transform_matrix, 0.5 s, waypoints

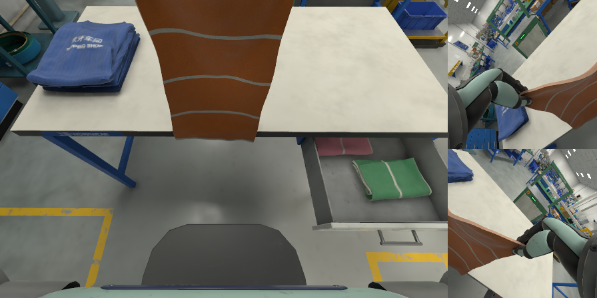R 501 -97 1178, 2 0 -100, 100 0 2, 0, tips 13 29 106, 19 41 105, 4 42 106. L 503 123 1178, 2 0 -100, -100 0 -2, 0, tips 13 -31 105, 20 -42 105, 3 -38 104. Base. Head 0 53. Camera 159 0 1296, 45 0 -89, 0 -100 0
right matrix: 0.003 1.000 0.021 0.501 1.000 -0.002 -0.003 -0.097 -0.003 0.021 -1.000 1.178; gripper: 0.000; thumb: 0.013 0.029 0.106; index: 0.019 0.041 0.105; middle: 0.004 0.042 0.106
left matrix: 0.000 -1.000 0.025 0.503 -1.000 0.000 -0.002 0.123 0.002 -0.025 -1.000 1.178; gripper: 0.000; thumb: 0.013 -0.031 0.105; index: 0.020 -0.042 0.105; middle: 0.003 -0.038 0.104
base: 0.000 0.000 0.000
head: 0.002 0.918

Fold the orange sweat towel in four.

right matrix: 0.001 1.000 0.020 0.551 1.000 -0.001 -0.001 -0.097 -0.001 0.020 -1.000 1.168; thumb: 0.015 0.052 0.097; index: 0.016 0.028 0.099; middle: 0.004 0.035 0.102
left matrix: -0.001 -1.000 0.022 0.553 -1.000 0.001 -0.002 0.123 0.002 -0.022 -1.000 1.168; thumb: 0.015 -0.053 0.097; index: 0.016 -0.027 0.099; middle: 0.004 -0.034 0.101
